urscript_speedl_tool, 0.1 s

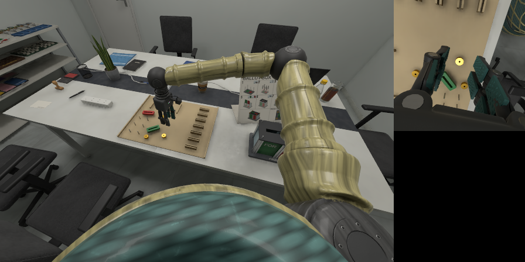R -153 541 521, 1 100 -1, -40 -1 -92, 44. Base. Head -15 51. Camera 712, 0 78 63, 100 0 0

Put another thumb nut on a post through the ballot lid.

speedl(in_tool([-0.114, 0.030, 0.101, -0.02, 0.04, -0.43]), a=5)
rq_move(155)
set_base([0.000, 0.000, 0.00])
set_head([0.00, 0.00])
